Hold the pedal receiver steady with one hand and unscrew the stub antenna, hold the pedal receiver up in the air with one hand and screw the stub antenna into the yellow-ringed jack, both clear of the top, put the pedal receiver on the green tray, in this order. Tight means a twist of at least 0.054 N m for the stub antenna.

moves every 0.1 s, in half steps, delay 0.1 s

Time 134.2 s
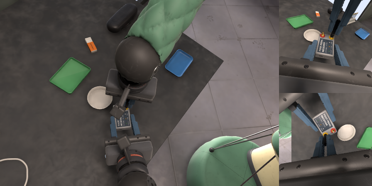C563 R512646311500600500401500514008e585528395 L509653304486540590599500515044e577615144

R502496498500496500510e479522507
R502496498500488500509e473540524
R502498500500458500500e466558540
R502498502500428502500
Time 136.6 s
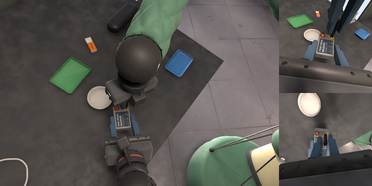C563 R512646311499600500582501557017e571570422 L510654304486541590599500515044e577615144

R503496497500390500500
R504498499500390500500e485528499
R502496498500392500500
R502496500500394500500e492500491
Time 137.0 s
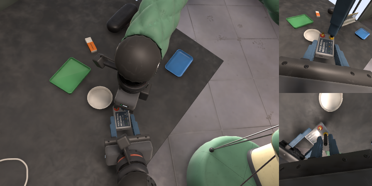C563 R512646311500600500518500598017e569575423 L510654304486541590599500515044e577615144

R502496498500394502500
R503494497500390502500
R504498499502408500500
R502498500500452500500
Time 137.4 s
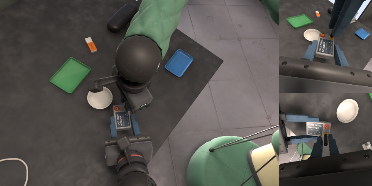C563 R512646311499600500445500583017e569575423 L510653304486541590599500515044e577615144

hold
hold
hold
R502494500502508500493
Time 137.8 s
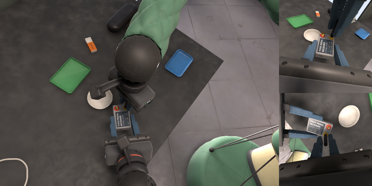C563 R512646311500600500435500576017e569576424 L510654304486541590599500515044e577615144

R502496500502518500500e497480484
R502496500500546500500e502466481
R504496499500574500500
R504496499500596500497
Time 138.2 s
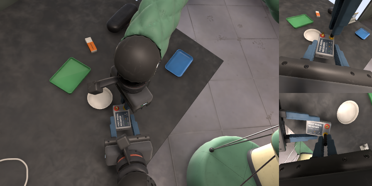C563 R512646311500600500453500589010e570572422 L509654304486541590599500515044e577615144

R502496498500606502500e497480484
R502498498500612502500
R502496500500616500500
R502496500500616500497
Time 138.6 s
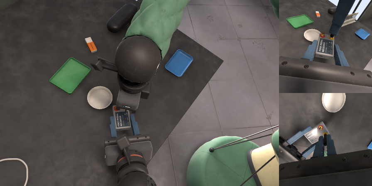C563 R512646311500600500527500596008e572566420 L509654304486541590599500515044e577615144

R502496500500614500500e498476480
R502496498500612502500
R502496500500608502500e494484483
R502496500500606500500e493492487
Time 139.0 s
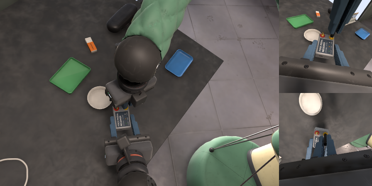C563 R512646311500600500589500546008e574560418 L509654304486541590599500515044e577615144

R502498500498610500500
R502496500500612500500
R503494497500614500500e501468475
R503496497500618500500
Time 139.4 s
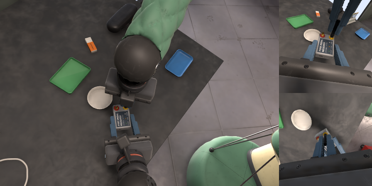C563 R512646311500600500595500468008e575555416 L509653304486541590599500515044e577615144

R502498500500614500500
R502496500500616502500
R502496500500614502500
R504496499500614500500e502462461
